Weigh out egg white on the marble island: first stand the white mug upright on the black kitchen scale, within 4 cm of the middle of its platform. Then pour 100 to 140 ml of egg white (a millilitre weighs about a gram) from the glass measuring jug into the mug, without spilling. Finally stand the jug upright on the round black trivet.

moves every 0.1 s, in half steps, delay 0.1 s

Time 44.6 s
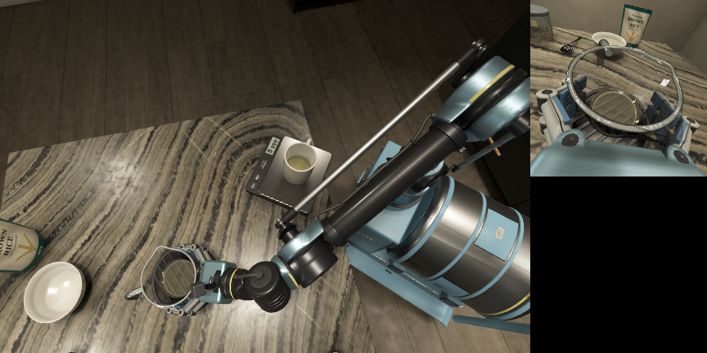C569 R437680252410542509510500599111

hold
hold
R502502498
R502510498
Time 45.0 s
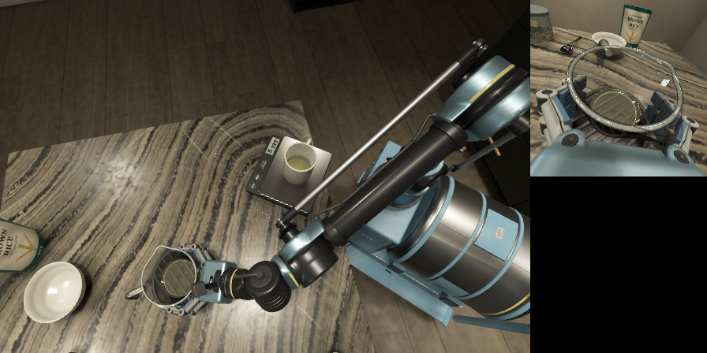C569 R437680252410542509510500599111

R502518498
R502520498
R502518498
R502514498
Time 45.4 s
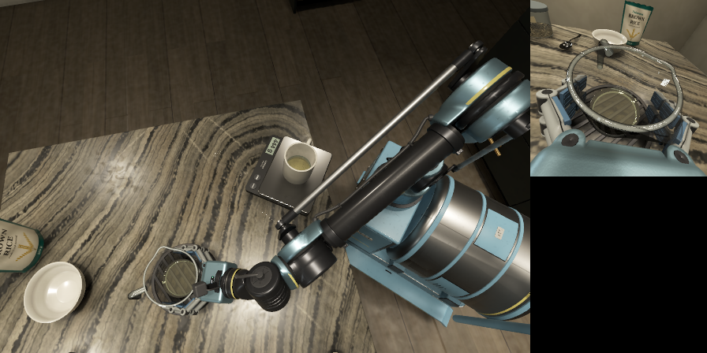C569 R437685252410542509510500599111

R504506499
R504500499
hold
hold
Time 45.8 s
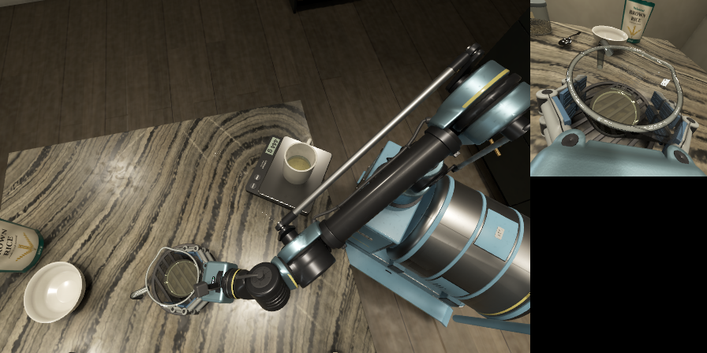C569 R437687252410542509510500599111

R502498498500500500510
hold
hold
hold
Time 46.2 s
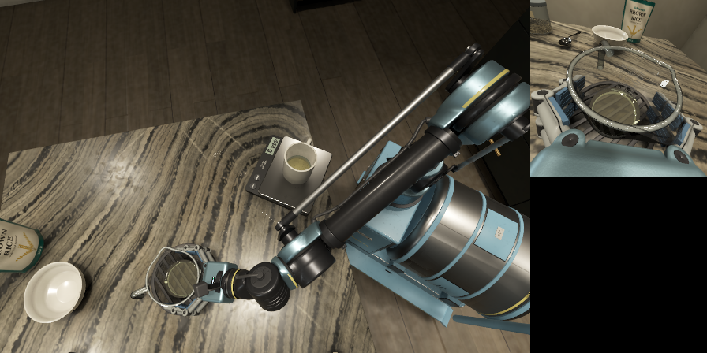C569 R437687252410543509510500599120

R504498499
R514498498
R529496494
R554494492
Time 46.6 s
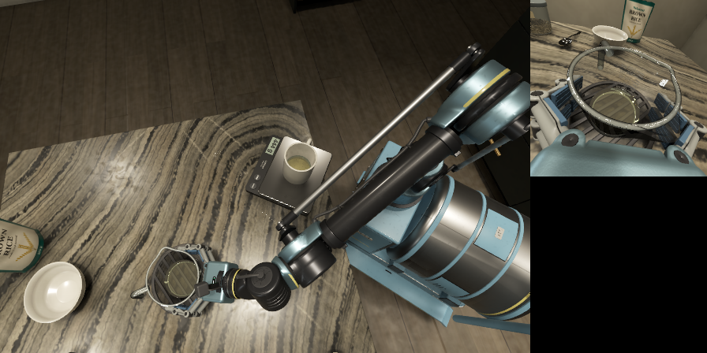C569 R439686252410542509510500599120

R574490489
R587476487
R589462487
R581452488
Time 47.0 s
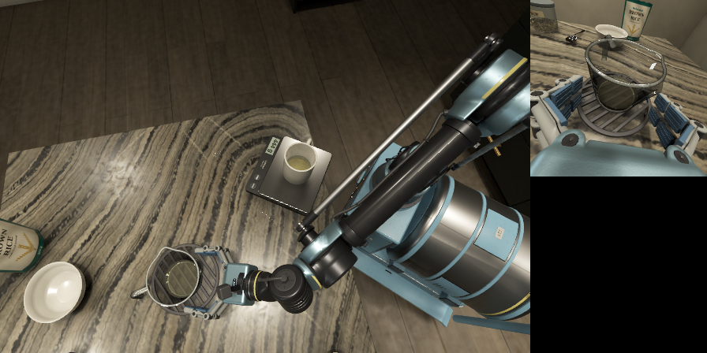C569 R453683251410542509510500599120

R568452490
R550462491
R533474495
R517486494
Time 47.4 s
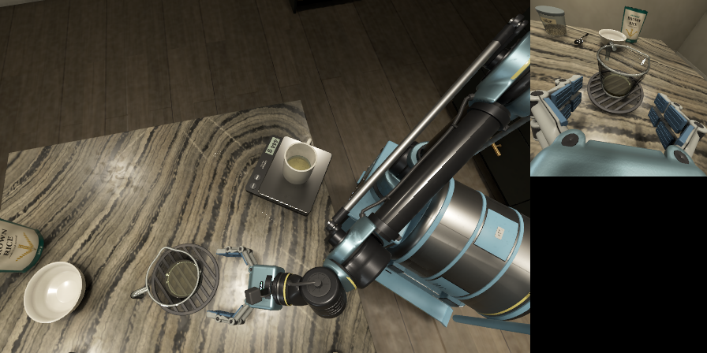C569 R466675249410542509510500599120

hold
R502498498
hold
hold
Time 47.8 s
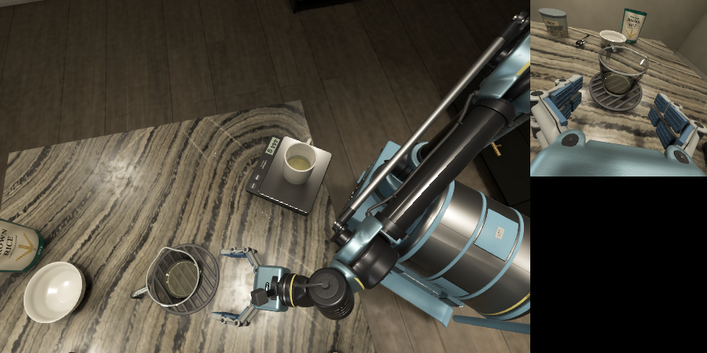C569 R467674249410542509510500599120

hold
hold
hold
hold
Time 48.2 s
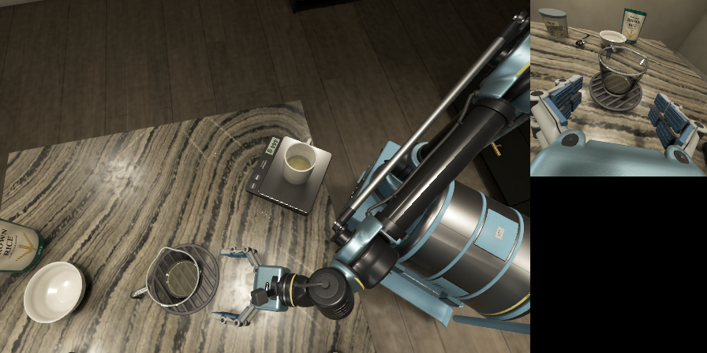C569 R467674249410542509510500599120

hold
hold
hold
hold
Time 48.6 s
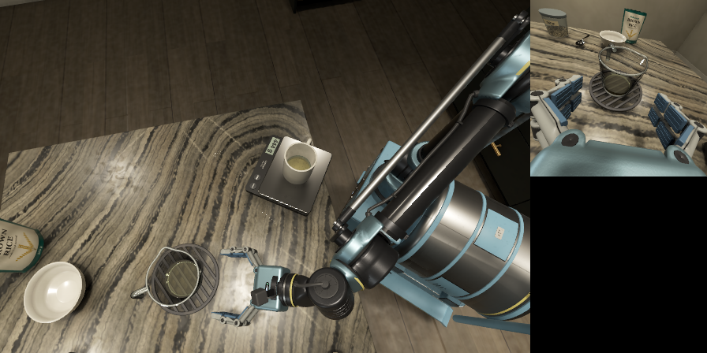C569 R467674249410542509510500599120

hold
hold
hold
hold
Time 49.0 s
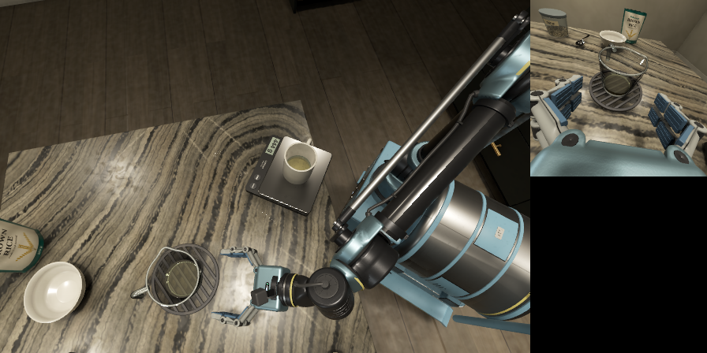C569 R467674249410542509510500599120

done
